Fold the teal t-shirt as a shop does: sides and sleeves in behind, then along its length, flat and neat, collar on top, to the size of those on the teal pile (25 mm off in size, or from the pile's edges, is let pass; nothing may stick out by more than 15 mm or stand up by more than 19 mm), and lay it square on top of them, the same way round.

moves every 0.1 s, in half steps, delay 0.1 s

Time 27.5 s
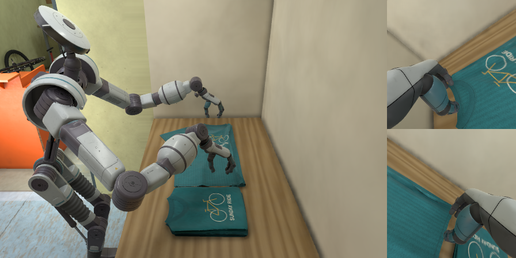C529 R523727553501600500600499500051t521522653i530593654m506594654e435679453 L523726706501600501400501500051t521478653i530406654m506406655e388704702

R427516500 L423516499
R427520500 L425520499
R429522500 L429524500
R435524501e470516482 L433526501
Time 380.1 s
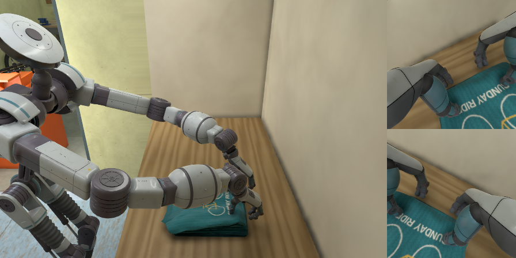C529 R546732483476595518597524505064t521516653i530600654m506600655e432650421 L546731519476595482403477506064t521485653i530400655m506400655e447668608

R506480497500500496500 L506480501500500496500t500501500
R504478498501500494500t500498500 L504480502500500496500i500499500m500499500
R502478498499500494500t500501500i500499500m500499500 L504478504499500494500t500499500i500501500m500501500
R502474496497500494500 L502474504503498494500
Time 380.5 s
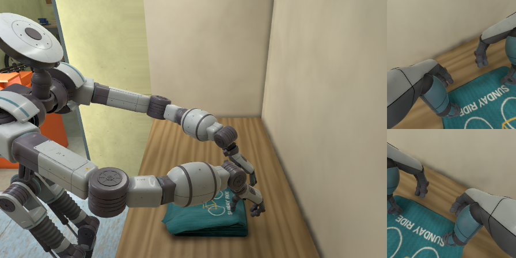C529 R547727483480596518598520505065t521515653i530601654m506601655e431648419 L547726519480596482402480506066t521485653i530399655m506399655e447666610

R500470496495502492500 L499470508505498493500
R497470490493502493500t500502500i500499500e494474479 L495470511507498493500t500498500i500501500
R495470488493502493500t501508500i500495500m500497500e493472477 L495470513507498491500t500492499i500505499m500503499
R495470487493502493500t500502500i500497500 L495470513507498491500t500498500i500503500m500503500
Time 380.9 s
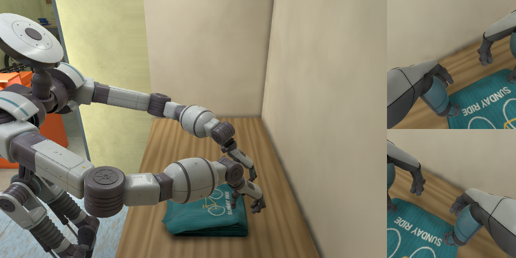C529 R547721481486598514599514503061t521518653i530599654m506600655e430643414 L547720521486598486401486503061t522482653i530401654m506400655e448664614

R494472485493502493500t500502500m500499500 L496472515507498493500t500496500i500505500m500505500
R494474485493502493500t500510498i500493499m500495499 L493474513507500493500t500497500i500504500m500505500
R492476485491502495500t500502500i500497500m500497500 L491478513510500495500t500495500i500505500m500505500
R491480487490500497500t500504500i500496500m500494500 L492480515510500497500i500505500m500505500e501480510
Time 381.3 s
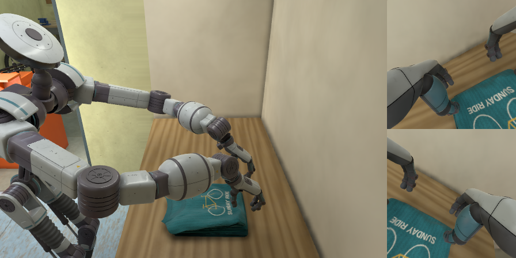C529 R545715477491599508600509501048t522526652i530592654m506595654e428640410 L545714524491599492400491502050t522478653i530407654m506406654e447661617

R491482489492500497500t500502501i500496501m500495501 L494482515510498497500t500496500i500505500m500505500e501480510
R493484487494500497500t500507500i500492500m500492500 L493484513508498497500t500493500i500504500m500505500e501486510
R491490487494500497500t500504500i500495500m500495500 L491492511506500497500t500495500i500504500m500505500
R495488490494500497500t500504500i500495500m500494500 L493488509506500497500i500504500m500505500
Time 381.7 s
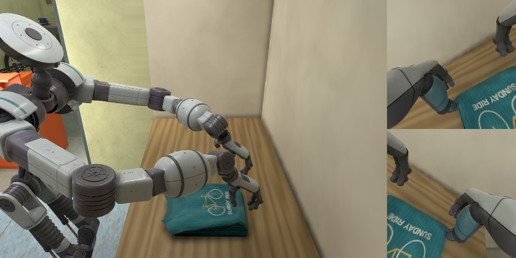C529 R544712474494600502600506500038t522529653i530587654m506588655e426637407 L544711528494600497400494500039t522472653i530412654m506412654e447659620

R495490494496500498500t500503500i500495500m500495500 L495490507506500497500t500497500i500504500m500505500
R496496496m500495500 L496496504t500496500i500504500m500504500
R498500496498500500500t500504500 Li500503500
Rt500504499i500497499m500498499 Li500501500
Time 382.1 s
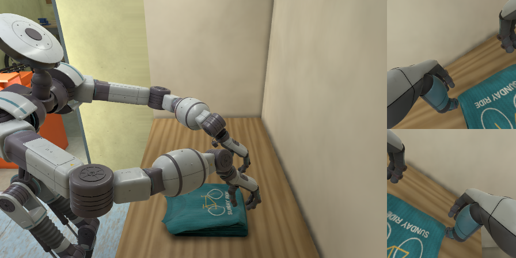C529 R543710473495600500600505500030t522532653i530582654m506582655e426636406 L543710529495600500400495500030t522468653i530417654m506418654e447658621

Rt499500500i500500501m500499500 Lt500491498i500505499m500503499
Rt500502500i500499500 Lt499498500i500502500m500501500
R500504500t500502500i500499500m500499500 L498504500t500498500m500501500
R498510500t500500501m500499500 L496508500t500495499i500503499m500502499
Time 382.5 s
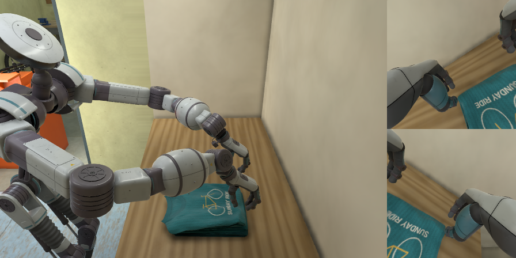C529 R543711473495600500600505500026t522534653i530581655m506581655e426636406 L543710529495600500400495500024t521464653i530420654m506419654e447658621

R496516500500500498500t500502500m500498500 L496516500t500500501i500501500m500502500
R494518501t500504499i500497499 L496518500500500498500t500497500i500502500m500501500
R494522501500500498500t500501500i500500501m500499500 L494522501t500503501i500497501m500499501
R494526501500500496500t500504500i500497500m500496500e496506496 L494526501500500496500t500498500i500501500m500502500
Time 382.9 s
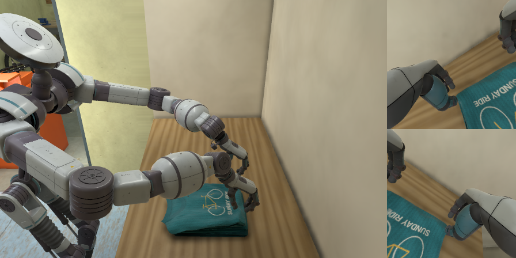C529 R542715473496600500600504500021t522537653i530578654m506579654e425638405 L542714529496600500400496500021t522462653i530421654m506420654e446660621

R494528501i500497501m500495500 L494530501t500497500i500503500m500504500
R494530499502500498500t500504500i500495500 L494530499500500498500
R496534500502500498500t500504499i500497499m500499499 L496532498500500498500i500503500m500503500
R498534500500500498500t501511497i500493497m500497498 L498534498t500496499m500501500
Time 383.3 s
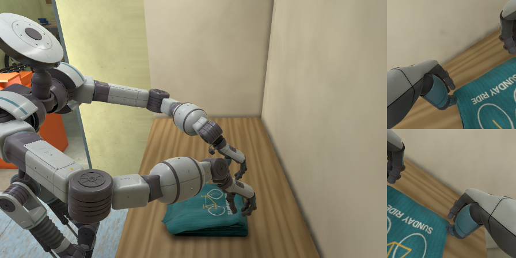C529 R541722473498600500600502500014t522540653i530575655m506575654e424641405 L541720529498600500400498500015t522459653i530424654m506424654e445664622

R500532500500500498500t500501500i500499500m500499500 L498534500500500498500t501490497i500505498m500502499e496510500
R498532500t500502500i500498500m500499500 L498532502t499500500i500501500m500501500
R496530500500500498500t500505499i500496500m500498500 L498530502500500498500t500499500i500501500
R498526500t499497501i500502501m500501501 L498528498t500496499i500503500m500502500
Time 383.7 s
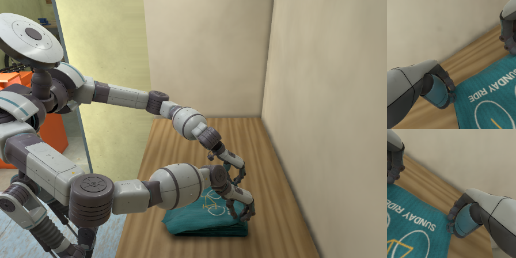C529 R540728473499600500600501500007t522545652i530571654m506573654e424645405 L541727529499600500400499500009t522456652i530426654m506426654e444666622

R500524500m500501501 L498526500t501488496i500508497m500504498
R500524500e502506504 L500522500t501490497i500506498m500504499
R500518500 L500516500500500498500t500496499i500502499
R500512500i500501500 L500514500t500502501i500499501m500500501
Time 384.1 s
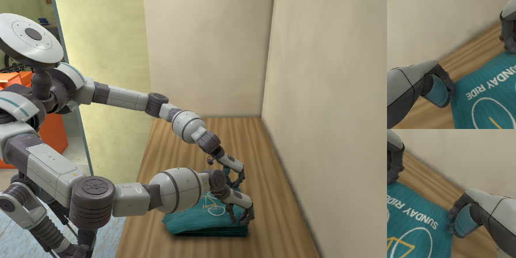C529 R540733473500600500600500500011t521542653i530574655m506574655e424647406 L541732529500600500400500500000t522447650i530431652m506429653e443669621

R498508500 Lt500504502i500498501
Lt500505502m500499501
R500504500t500498501 Lt500505502i500498501
Ri500501500 L500504500t499504501i500497501
Lt499504501
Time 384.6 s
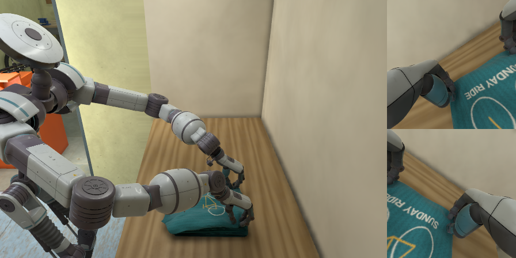C529 R540734473500600500600500500012t521542653i530574654m506574655e424647406 L541733529500600499400500500002t522451651i530430653m506428654e443669621

hold
Rt501498500 Lt500504501i500497501
hold
R500498500 L500498500m500499500
R500492500 L500492500
R500486500 L500486500t499503501
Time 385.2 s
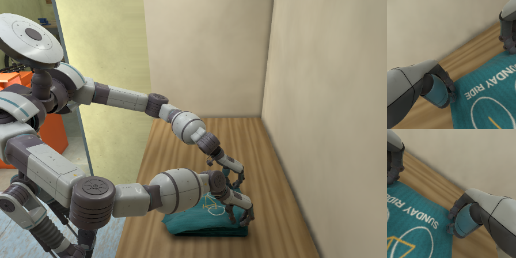C529 R540733473500600500600500500013t522541653i530575654m506574655e424647406 L541732529500600500400500500005t522454652i530428653m506428654e443669621

R500482500t500497501i500502501m500502500 L500482500
R500476500t500499500i500501500 L500476500t500503501i500498501m500499500e506482501
R500474500t500499500i500502500m500502500 L502472500500500502500t500504501i500498501m500498501
R502470500 L502470500t500505501i500496501m500496501
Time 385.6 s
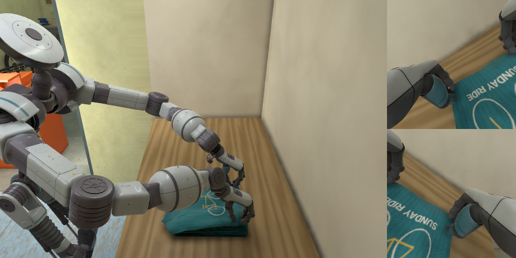C529 R540728473500600500600500500016t522539653i530576655m506576655e424644405 L541727529500600500400500500010t521457653i530426655m506427654e444666622

R502472500t500499500m500501500 L500474500t500503500i500498500m500498500
R502472500500500502500i500501500m500502500 L502474500t500504500i500497500m500496500
R502474500t500499500i500501500e504480500 L502472500500500502500t500501500i500500499m500499500
R502478500t500498500i500502500m500502500 L502476500t500503500i500497500m500497500
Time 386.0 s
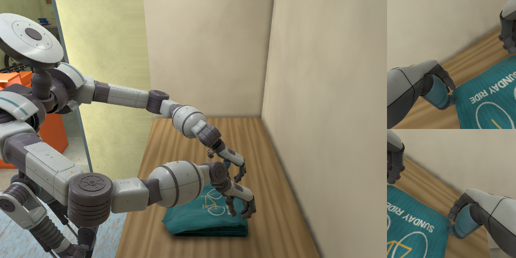C529 R541722473499600500600501500018t522539653i530577655m506578655e424641405 L541721529499600500400499500017t521461653i530423654m506423655e445664622

R502478502 L502480500t500501500i500499500m500499500
R500484500m500501500 L500486500t500502500i500497501m500498500
R500490500 L500488500i500499500
R500496500 Li500499500
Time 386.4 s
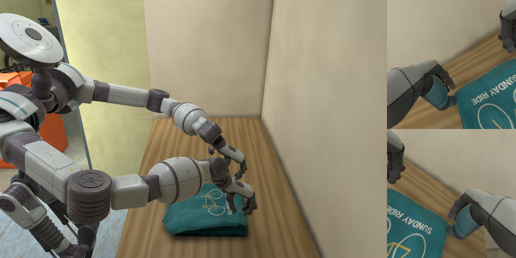C529 R541718473499600500600501500021t521537653i530579655m506579655e424639404 L541717529499600500400499500021t521463653i530421655m506421655e445662622

hold
hold
R494500503t500499500i500501500m500501500 L493500495500502500500t500501500i500499500m500499500
R488498503502498502500 L485500488498502500500
R484500502504496502500t500498500i500502500m500502500 L478500484496504500500t500502500i500498500m500498500
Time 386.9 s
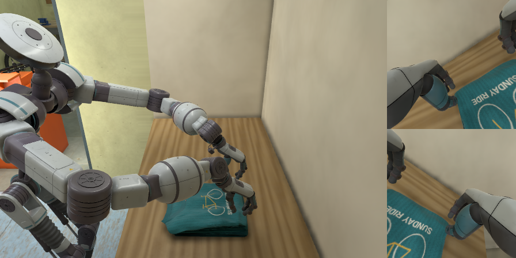C529 R540718473499600500600501500022t521537653i530579655m506580655e424639403 L540717528499600500400499501022t521463653i530420655m506420655e445662622

R482500502504496500500t500499500i500501500m500501500 L474500483496504500500i500499500m500499500
R476500505504494500500t500497500i500502500m500502500 L470500479496504500500t500503500i500498500m500498500e497500508
R474500505506494499500t500499500i500501500m500501500 L467500477494506501500t500501500i500499500m500499500
R472502505506494501500t500496500i500503500m500503500 L465500476494508501500t501503500i500497500m500497500
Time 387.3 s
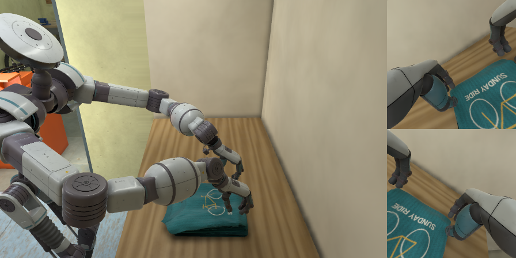C529 R536718474499600503600501504026t521535653i530581655m506581655e420640399 L534717524498600497400499504026t521466653i530419655m506419655e444663624

R468502505506492501500t500499500i500501500m500501500 L461502474494508501500t501501500i500499500m500499500
R467500508508492501500t500496500i500504500m500504500e479496476 L461500472492508501500t500504500i500496500m500496500
R466500506508492501500t500499500i500501500m500501500 L459502470492508501500t500501500i500499500m500499500
R465500508508490499500t500496500i500504500m500504500 L454502469492510501500t500504500i500496500m500496500
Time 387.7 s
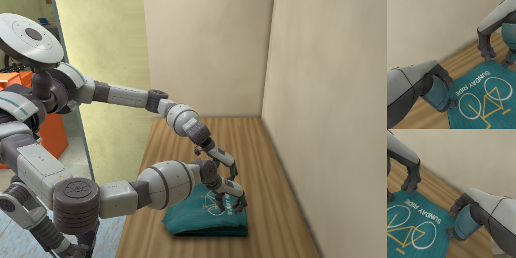C529 R529718476498600508600501510032t521532653i530584655m506584655e416640394 L526717518498600492401499510032t521468653i530416655m506416655e442666626

R461504510510488501500t500499500i500501500m500501500 L454502469490512501500t500501500i500499500m500499500
R461502508510488501500t500496500i500504500m500504500 L457502470490512501500t500504500i500496500m500496500
R463504508510488501500t500494500i500506500m500506500 L459506472490510501500t500506500i500495500m500494500e489510513
R467518510 L463518478492508501500i500495500e493512507
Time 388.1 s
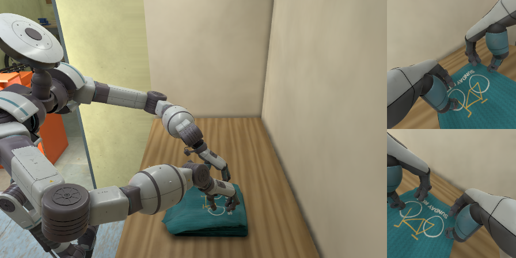C529 R520719478497599515598500518038t521529653i530587655m506587655e410642389 L516718511497599485402500519038t521471653i530413655m506413655e440669629

R473530509504498502500 L472530483e492516501
R485538506i500501500 L483540490
R496538500500500500500 L495540494
R498540500 L500540500
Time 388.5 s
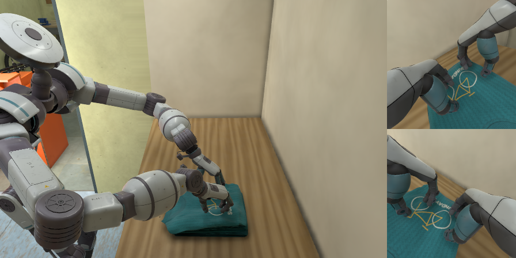C529 R516725479496598517598500520047t521524653i530592655m506592655e409645388 L510724507496598483402500521047t521475653i530409655m506408655e438673628

R500534500e503510506 L500534500
R500528500 L498528500
R500522500 L500522500
R500514500 L500514502
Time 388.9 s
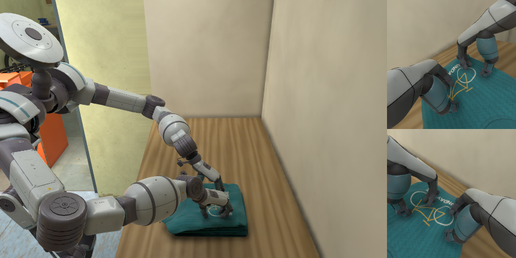C529 R515732479496599517598500521047t521524653i530592655m506592655e409648389 L511731507496598483402500521047t521475653i530409655m506408655e437676628

Rt501500500
hold
L500506500
L500504500
R500494500 L500498500
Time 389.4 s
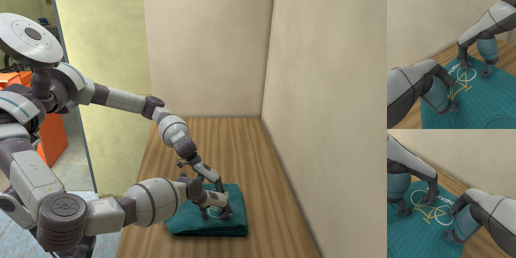C529 R515733479496599517598500521047t521524653i530592655m506592655e409648389 L511732507497598483402500521046t521475653i530409655m506409654e436676628

R500486500 L500488500
R502476500 L500480500
R500472500 L500472500
R500466500 L500466500e510480503
